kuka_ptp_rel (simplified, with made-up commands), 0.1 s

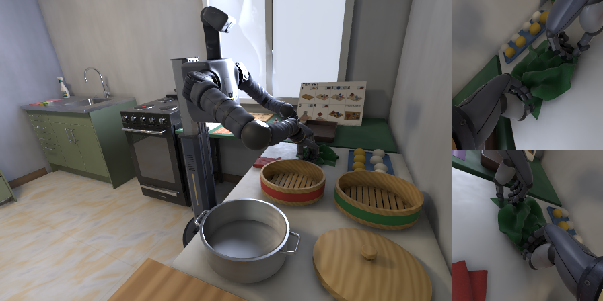R joints 64 29 -95 106 38 -50 44, 464 17 13, 0 0 -100, 67 74 0, 0, tips 17 45 120, 21 59 124, 4 60 123, -12 60 122, -28 62 109. L joints 25 49 -55 124 18 -71 56, 446 173 14, 1 0 -100, -99 15 -1, 11, tips 15 -35 124, 21 -60 125, 4 -62 125, -13 -63 122, -28 -65 109. Torso joints 682. Base. Camera 528 -1026 521, -38 84 -39, 92 38 -8

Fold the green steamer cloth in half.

R: PTP_REL {A1 -0.01, A2 0.03, A3 0.01, A4 0.12, A5 -0.09, A6 -0.07, A7 0.07}
R: GRIP(0.0)
R: SET_middle({middle_x 0.0, middle_y -1.1, middle_z 0.8})
R: SET_little({little_x 0.0, little_y -1.1, little_z 0.0})
L: PTP_REL {A1 -0.04, A2 0.04, A3 0.01, A4 0.11, A5 -0.06, A6 -0.04, A7 0.05}
L: GRIP(22.7)
L: SET_thumb({thumb_x 0.4, thumb_y 1.9, thumb_z 0.3})
L: SET_middle({middle_x 0.0, middle_y -1.4, middle_z 0.6})
